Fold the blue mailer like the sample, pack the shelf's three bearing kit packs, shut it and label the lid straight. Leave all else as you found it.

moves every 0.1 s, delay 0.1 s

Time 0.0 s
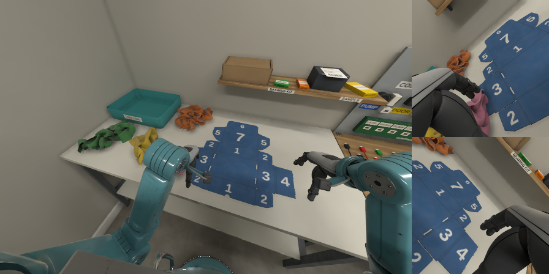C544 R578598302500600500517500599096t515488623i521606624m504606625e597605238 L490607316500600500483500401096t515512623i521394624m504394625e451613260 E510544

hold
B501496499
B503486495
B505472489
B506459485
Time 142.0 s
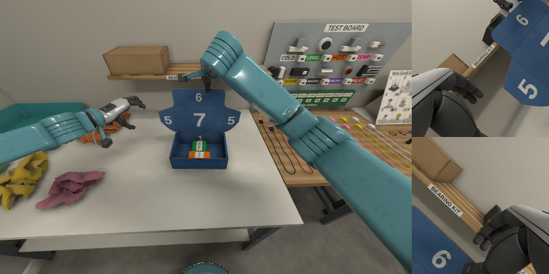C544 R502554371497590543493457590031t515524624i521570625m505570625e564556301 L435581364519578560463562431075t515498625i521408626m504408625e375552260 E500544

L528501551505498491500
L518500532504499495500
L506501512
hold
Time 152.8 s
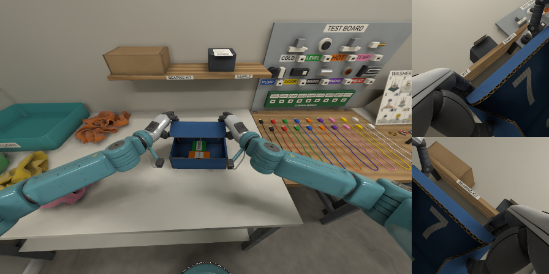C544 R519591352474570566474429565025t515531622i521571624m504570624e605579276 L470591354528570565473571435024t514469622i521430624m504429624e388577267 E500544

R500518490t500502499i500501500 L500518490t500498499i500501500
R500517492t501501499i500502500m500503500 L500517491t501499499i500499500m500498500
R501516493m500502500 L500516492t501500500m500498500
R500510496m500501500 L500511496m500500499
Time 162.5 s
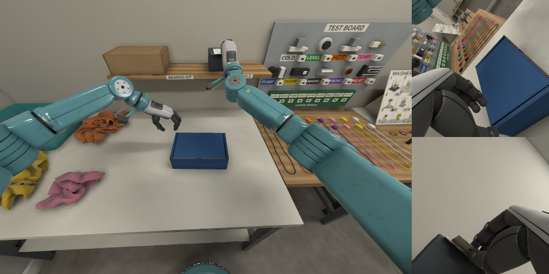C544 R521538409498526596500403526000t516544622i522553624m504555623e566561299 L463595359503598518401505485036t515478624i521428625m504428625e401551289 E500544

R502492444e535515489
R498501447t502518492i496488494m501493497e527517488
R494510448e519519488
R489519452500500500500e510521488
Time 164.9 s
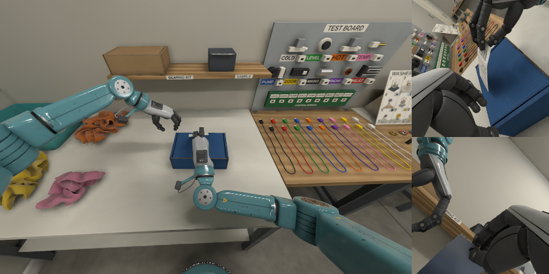C544 R495592344496531595499405531000t516544622i522553624m505555624e570599275 L463595360503598518401505485036t515478624i521428625m504428625e401551290 E500544

R501500500
hold
R501500500
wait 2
R498502502500507500500
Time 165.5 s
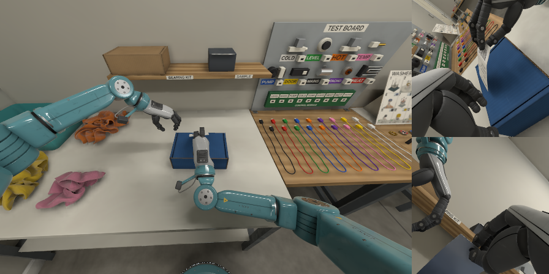C544 R496592344496531595499405531000t516544622i522553624m505555624e570599275 L463595360503598518401505485036t515478624i521428625m504428625e401551290 E500544

R497504503500512500500
R497507503500509500500t503518492m500493496
R500511503499504500500
R501513501497501500500
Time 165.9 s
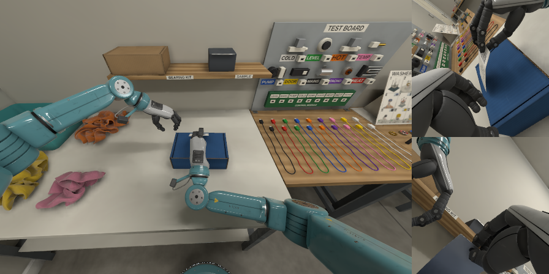C544 R495593345506531595503405531000t516544622i522553624m505555624e563601274 L463595360503598518401505485036t515478624i521428625m504428625e401551290 E500544

R500514498494500500500 L503501500499500500500
R499514495491500501500e501502497 L521504502497500501500
R500514494489500501500 L541508503495500502500
R501514496486500501500 L551510504495500502500
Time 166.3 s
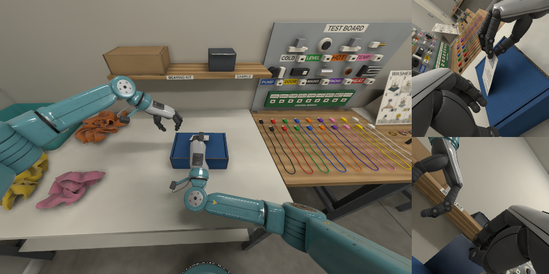C544 R495599344507538592504408538000t517544622i522553624m505554623e563602272 L466596360502599516401505484036t515478624i521428625m504428625e404551291 E500544

R500513497484500501500 L551510504495500502500
R499511498484500501500 L551510504494500502500
R500510500485500501500 L548509504494500502500e551497513
R500506501490500501500 L530506502497500502500
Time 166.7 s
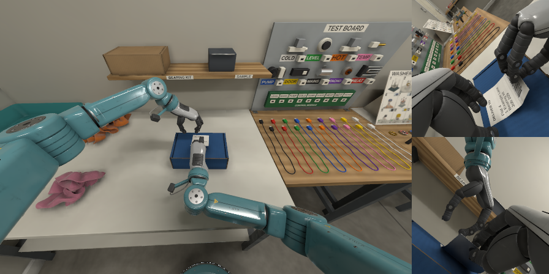C544 R495606342507557582505418557000t517544622i522553624m505554623e562603270 L488600361499600507401500484036t515478624i521428625m504428625e423552299 E500544

L510501501
L500500500
hold
hold
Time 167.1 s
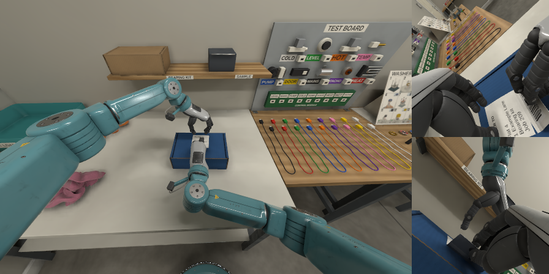C544 R495608342506564576506424564000t517544622i522553624m505554623e562603270 L496602362497600505401498484036t515478624i521428625m504427625e431551301 E500544

L500510500
L501519500
L501519500
L501512500
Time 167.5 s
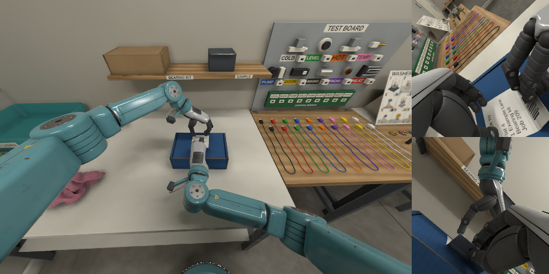C544 R495608342506564576506423564000t517544622i522553624m505554623e562603270 L496606361497600505401498484036t515478624i521428625m504427625e432554301 E500544

L500508500
L500506500
L499506500
Rt503514494i498490496m500495498 L499507500
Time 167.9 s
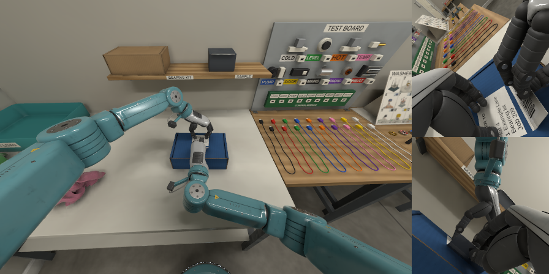C544 R495608342506564576506423564000t517544622i522553624m505554623e562603270 L496609362498600505401499484035t515478624i521429625m504428625e433556301 E500544

R500498501t501505498i499497499m500498499 Li500498501
R500497502t500499500i500501500m500501500 L498507500
R500496503t500499500m500501500 L498507500i500497501
R501496502t500501500m500500499
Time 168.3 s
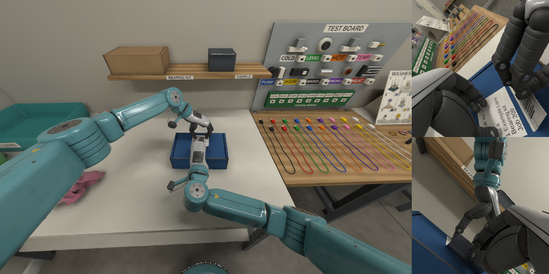C544 R495607343506564576506423564000t517542622i522554625m505555624e562603271 L496609362499600505401499485035t515478624i521429625m504428625e433556301 E500544

R501496501t500501499m500501500 Li500496501
R500496499t500500499i501503500m500503500 Lm500499500
R500496495t499493499i500509500m500508501
R500496490t498491500i499509501m500508501 L498506500i500495501
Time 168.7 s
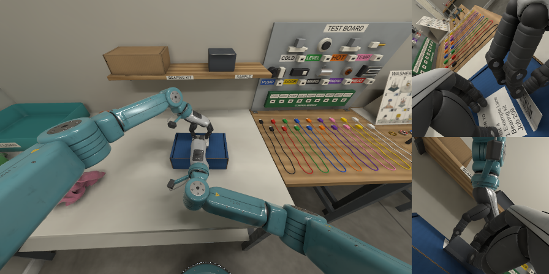C544 R495606343506564576506423564003t517538624i523555624m505556623e562603271 L496609362499600505401500485035t515478624i521429625m504428625e433556301 E500544

R500495485t498492500i499507501 L498500500
R499495481t498496500m499503501e502503496 L498494497
R499495477i499502500e502503495 L499494484i500496501
R503494476e505504493 L500497472i500501500
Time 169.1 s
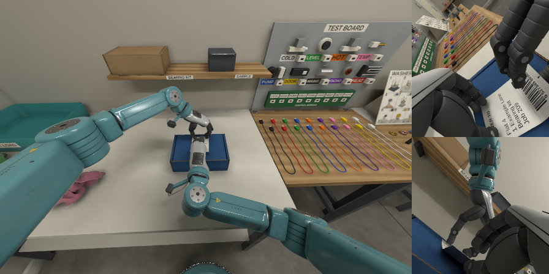C544 R495604336506564577506423564023t515526624i522564625m504564625e563604269 L496608360498600505401499485038t515478624i521425626m504427625e429555300 E500544

R520492483t500502500e520503494 L499506476i500503499
R539489493500500500500t500502500i500501500m500501500e538499496 L500513489
R550487501499499500500e549494497 L501511498
R551486504499497500500t500499500i500502500m500503500e553489497
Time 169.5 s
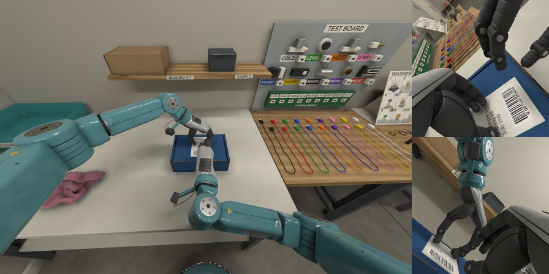C544 R506600331505564576505423564023t515528624i521565625m504565625e576604267 L496610353498600505401499484036t515478624i521429625m504427625e423556299 E500544

R548484510498494499500i500502500e557482498 L498500499
R547482517496491499500t500497500i500503500m500503500e559473499 L499494497i500498501
R545481521495489499500t501497500i500503500m500503500e561463498 L500493483e487492498
R544480523495487499500t501497500i500503500 L500497471m500501500
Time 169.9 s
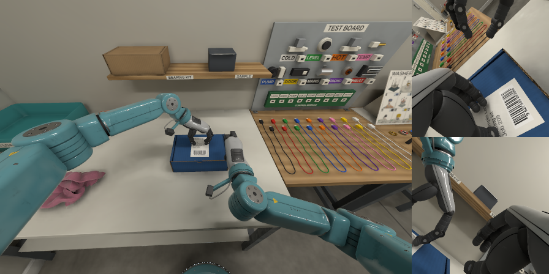C544 R524594334499567574499426567027t515526624i521568625m504568625e595597266 L496609352498600505401498484037t515478624i521427625m504427625e422556298 E500544

R543480525494486499500t500496500i500504500m500504500 L499506476i500501500
R543481525494486499500m500503500 L499514490
R543482526494486500500t500495500i500504500m500504500 L500511498
R540482524494487500500i500503500
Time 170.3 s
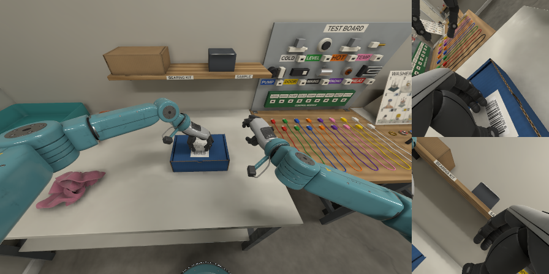C544 R542586345487573567484432571035t515522624i521572625m504572625e618577262 L496610344498600505401499484036t515478624i521428625m504428625e416556297 E500544

R525487515496492500500
R509495505 L498506500i501498501
L498500500
L497491500t500501500i501497501m500499500
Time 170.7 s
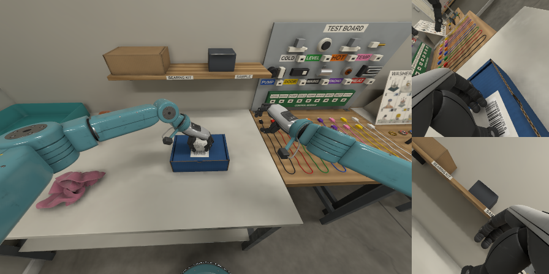C544 R553580351479577561475436572041t515519624i521575625m504575625e627564258 L496610344499600505401500484035t515478624i521429625m504428625e416556297 E500544

L490475499501498500500
L479461499502496499500
R499500500 L464464497503495497500i500500499e463482485
L452474497504493496500t500501500m500499500e454487476
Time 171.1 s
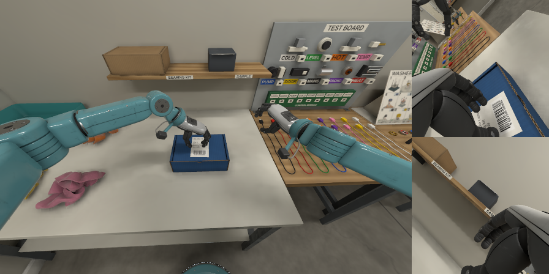C544 R553580351479577561475436572041t515519624i521575625m504575625e627564258 L491601343498600506402500481038t515479624i522426626m504427625e411551295 E500544

L447479496505492496500e453493470
L446479496505492495500t500502500m500499500e456494466
L447479495505492495500m500499500
L447479496505492496500i499499500m500499500
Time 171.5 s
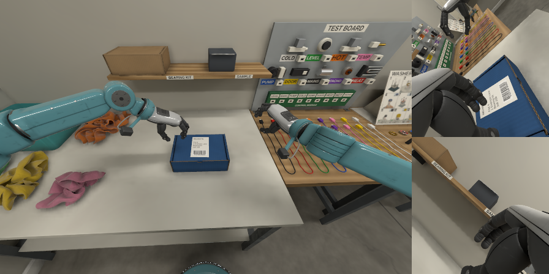C544 R553581351479577561475436572041t515519624i521575625m504575625e627565258 L470590342504599514405508471039t515480624i522426625m504426625e391547283 E500544

L447480496505492496500
L450481496504492496500
L469488497
L489496499
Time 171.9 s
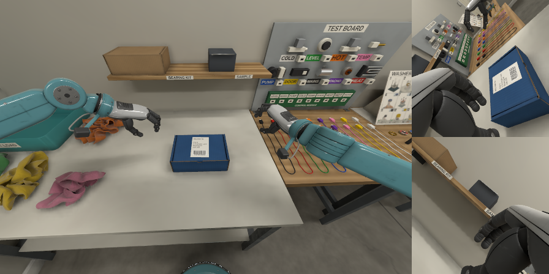C544 R553581351479577561475436572041t515519624i521575625m504575625e627565258 L448581340508597522410517461041t515481624i521426625m504425625e377546267 E500544

L499501501500500500500
hold
L500500500
hold
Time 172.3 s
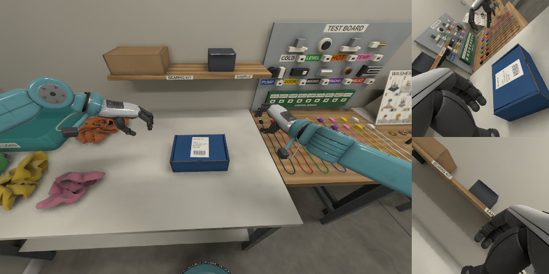C544 R553581351479577561475436572041t515519624i521575625m504575625e627565258 L445580340509597523410517460041t515481624i521425625m504425625e376546264 E500544

hold
hold
hold
hold
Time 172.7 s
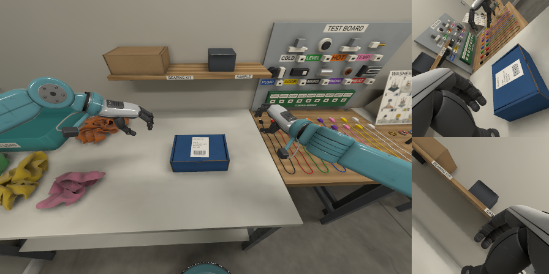C544 R553581351479577561475436572041t515519624i521575625m504575625e627565258 L445580340509597523410517460041t515481624i521425625m504425625e376545265 E500544

hold
hold
hold
hold
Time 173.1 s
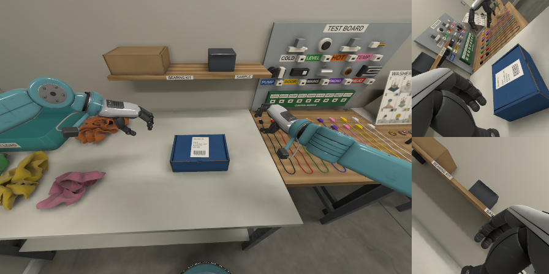C544 R553581351479577561475436572041t515519624i521575625m504575625e627565258 L445580340509597523410517460041t515481624i521425625m504425625e376545265 E500544

hold
hold
hold
hold
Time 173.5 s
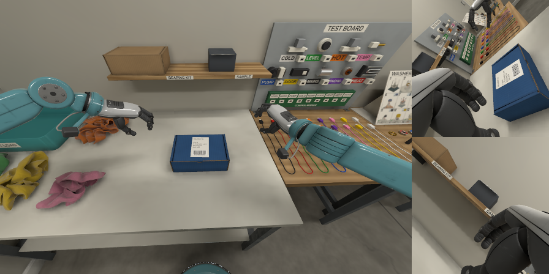C544 R553581351479577561475436572041t515519624i521575625m504575625e627565258 L445580340509597523410517460041t515481624i521425625m504425625e376545265 E500544

done
